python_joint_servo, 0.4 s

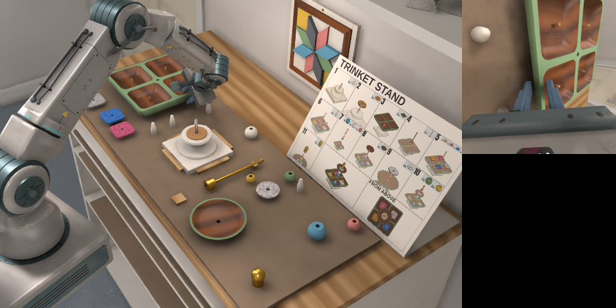R joints -2 52 -5 85 63 51 -31, 688 132 51, 18 64 -75, 20 72 66, 25. Torso joints 565. Base. Camera -283 -844 995, 58 49 -65, 64 -77 0
arm.servo_j([-0.042, 0.909, -0.094, 1.489, 1.107, 0.892, -0.532])
arm.gripper.move(0.025)
torso.move(0.565)
base.move(0.000, 0.000, 0.000)

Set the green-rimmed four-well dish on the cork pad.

arm.servo_j([-0.052, 0.940, -0.082, 1.470, 1.119, 0.868, -0.536])
